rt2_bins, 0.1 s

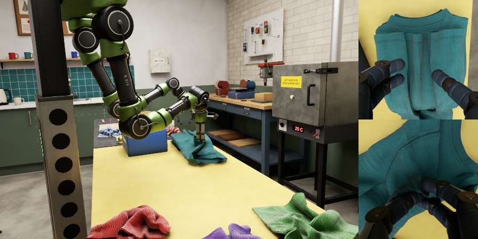R 521 -131 900, 0 0 -100, -68 -73 0, 0, tips 0 -1 145, 12 12 146, -12 2 146. L 602 147 941, 0 0 -100, 89 -46 0, 36, tips 0 27 145, 12 -26 146, -12 -26 147. Base. Camera -230 -1195 1227, 50 85 -17, 86 -51 -4

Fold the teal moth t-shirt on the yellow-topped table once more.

0 133 126 123 128 129 124 255 128 128 128 128 128 128 128 128 128 128 128 128 128 128 128 181 128 128 128 128 128 128 128 128 128 128 128 128
